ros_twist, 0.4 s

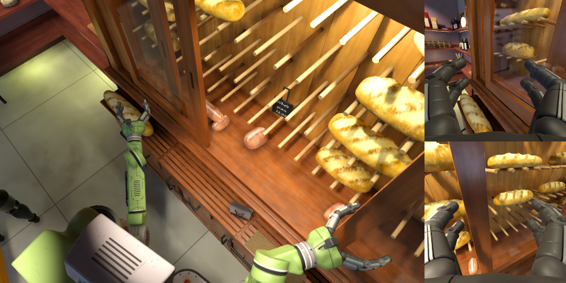R 474 -361 554, 81 -58 -4, -58 -81 0, 114, tips 18 -65 147, 18 65 147, -18 65 147, -18 -64 147. L 543 602 265, 71 69 12, 70 -72 0, 91, tips 18 54 147, 18 -53 147, -18 -53 147, -18 53 147. Camera 125 -204 1330, 38 34 -86, 60 -80 -5

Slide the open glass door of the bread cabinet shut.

right_twist: {linear: {x: -0.004, y: -0.001, z: 0.001}, angular: {x: 0.00, y: 0.00, z: 0.00}}
right_gripper: {position: 0.114}
right_thumb: {thumb_x: 0.000, thumb_y: 0.000, thumb_z: 0.000}
right_index: {index_x: 0.000, index_y: 0.000, index_z: 0.000}
right_middle: {middle_x: 0.000, middle_y: 0.000, middle_z: 0.000}
right_ring: {ring_x: 0.000, ring_y: 0.000, ring_z: 0.000}
left_twist: {linear: {x: 0.044, y: -0.026, z: 0.007}, angular: {x: 0.06, y: -0.09, z: -0.13}}
left_gripper: {position: 0.092}
left_thumb: {thumb_x: 0.000, thumb_y: 0.000, thumb_z: 0.000}
left_index: {index_x: 0.000, index_y: 0.000, index_z: 0.000}
left_middle: {middle_x: 0.000, middle_y: 0.000, middle_z: 0.000}
left_ring: {ring_x: 0.000, ring_y: 0.000, ring_z: 0.000}
